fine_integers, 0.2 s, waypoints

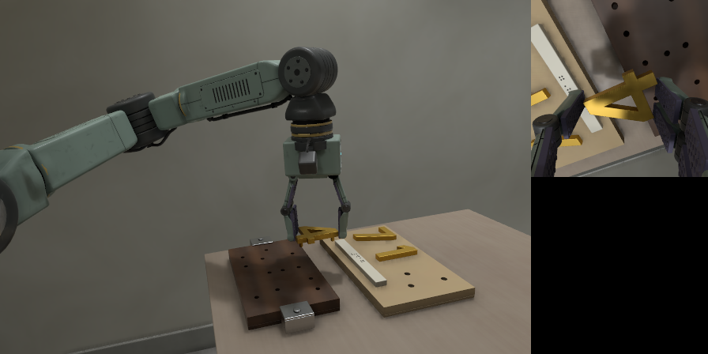R 699 13 80, 1 0 -100, -84 54 -1, 67. Camera 452 -486 320, 30 92 -26, 94 -33 -8
69911,1312,7955,-15103,27492,-129,6733

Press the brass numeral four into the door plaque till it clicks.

66506,4914,7142,-15148,27569,-45,5824
